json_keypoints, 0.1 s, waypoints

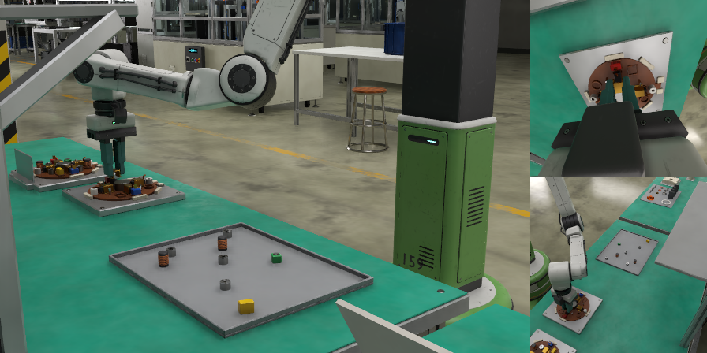R 630 -343 58, 1 0 -100, -100 2 -1, 16. Base. Camera 1264 1003 411, -60 -76 -25, -78 62 -1
{"arm": {"points": [629.4, -343.4, 178.4, 648.2, -343.6, 58.5, 611.9, -342.9, 58.3]}, "base": [0.0, 0.0, 0.000]}

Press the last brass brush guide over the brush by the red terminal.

{"arm": {"points": [629.9, -343.2, 175.8, 640.4, -343.0, 55.9, 620.4, -342.8, 55.8]}, "base": [0.3, 0.3, 0.000]}
